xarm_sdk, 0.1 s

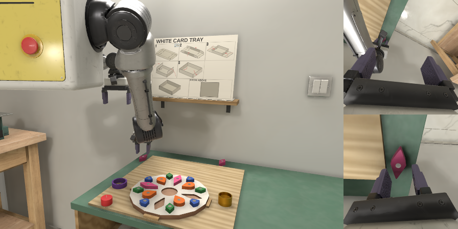R 564 -167 894, 0 0 -100, 8 100 0, 44. L 442 -76 1166, 0 0 -100, 0 100 0, 94. Base. Camera -552 -378 1290, 98 6 -18, 6 -100 1
right.set_servo_cartesian([564.4, -167.0, 894.2, 179.8, -0.3, 175.5])
right.set_gripper_position(400)
left.set_servo_cartesian([442.3, -75.7, 1166.0, 180.0, 0.0, -180.0])
left.set_gripper_position(850)
base.move(0.0, 0.0, 0.0)

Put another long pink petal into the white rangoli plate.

right.set_servo_cartesian([563.4, -167.9, 893.2, 179.8, -0.2, 175.6])
left.set_servo_cartesian([442.3, -75.7, 1165.9, 180.0, 0.0, -180.0])
